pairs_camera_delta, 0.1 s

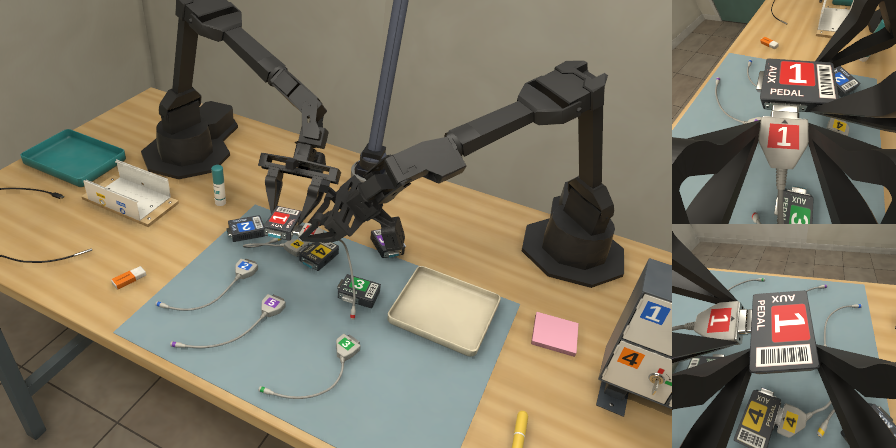R -88 -16 1113, -23 97 -7, -96 -22 18, 49. L -46 13 1071, -71 48 52, 24 -53 81, 39. Camera 828, 4 -78 -62

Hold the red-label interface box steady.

R: position x=+0 y=+0 z=+0 rotation rx=+0.1 ry=-0.1 rz=+0.0 grip=-10 | L: position x=+0 y=+0 z=+0 grip=-10
